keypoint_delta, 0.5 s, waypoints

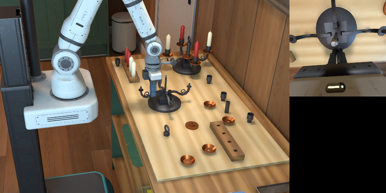R 60 920 1545, 2 100 0, 24 0 -97, 10. Base. Camera 998, 1 52 85, 100 -3 0

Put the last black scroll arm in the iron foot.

R500506500502500491498500509 B500500500
